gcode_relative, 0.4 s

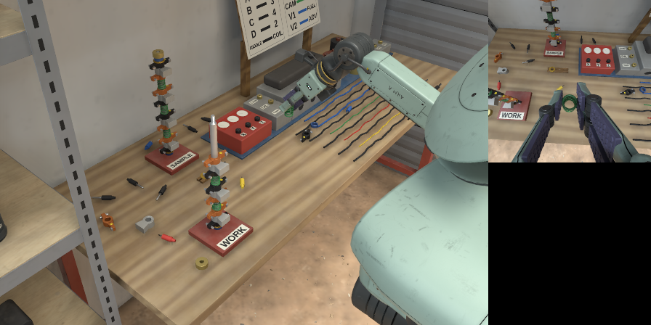R 780 -283 1019, 62 15 -77, 23 -97 0, 21. Base. Camera -7 503 1674, 62 -50 -61, -63 -78 0

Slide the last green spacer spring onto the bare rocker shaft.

G91 G1 X-2.4 Y93.4 Z49.8 A0.2 B-0.2 C12.5 S18.3
